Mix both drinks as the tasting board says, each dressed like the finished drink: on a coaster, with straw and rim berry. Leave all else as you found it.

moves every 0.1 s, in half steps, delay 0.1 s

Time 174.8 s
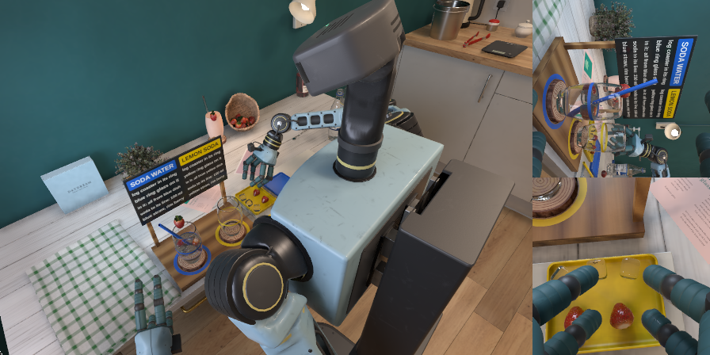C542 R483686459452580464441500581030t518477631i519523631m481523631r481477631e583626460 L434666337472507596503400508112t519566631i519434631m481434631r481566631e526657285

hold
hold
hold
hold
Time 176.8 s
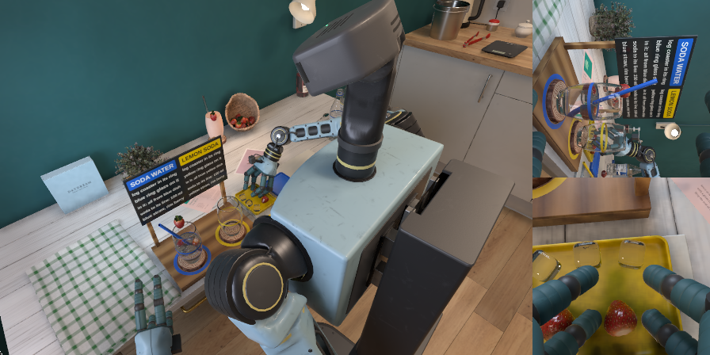C542 R483697459452580465441500581030t518477631i519523631m481523631r481477631e580631458 L434666337472507596503400508112t519566631i519434631m481434631r481566631e526657285

Rt500506500i500495500r500505500
Rt500505500i500495500m500495500r500505500
Rt500502499i500497499m500498499r500503499
Rt500503498i500494497m500493497r500507497
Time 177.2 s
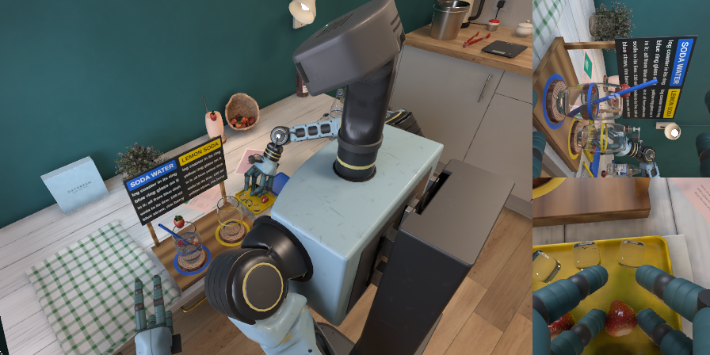C542 R483697459452580465441500581017t518484631i519517631m481519631r481481632e580631458 L434666337472507596503400508112t519566631i519434631m481434631r481566631e526657285

Rt500506497i500490496m500488496r500512495
Ri500490496m500487495r500513495
hold
Rm500488496
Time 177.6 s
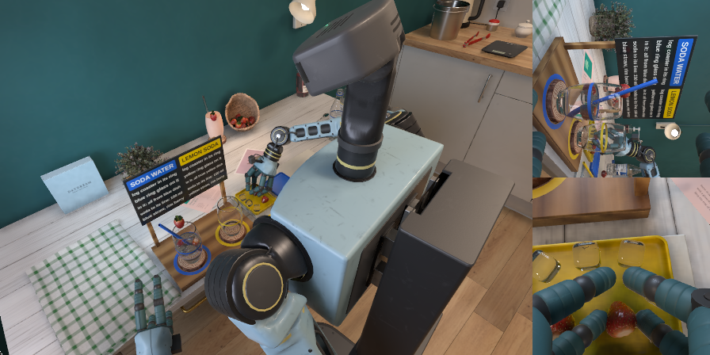C542 R483697459452580465441500581002t518489628i519508627m481518630r481483630e580631458 L434666337472507596503400508112t519566631i519434631m481434631r481566631e526657285

Ri500499500
hold
R501496497
R501480497
